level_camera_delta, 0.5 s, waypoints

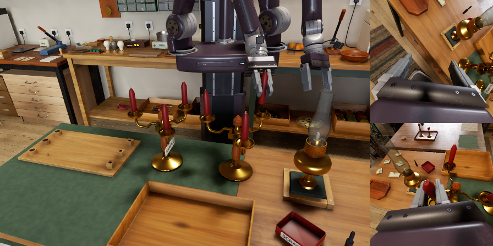R 233 345 792, 1 56 -83, -100 -4 -4, 23. L 461 398 921, 1 83 -55, -90 -24 -38, 94. Base. Camera 633, -3 49 87, 100 5 0

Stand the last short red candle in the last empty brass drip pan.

R509526511500500500477 L500500500500500500500 B500500500
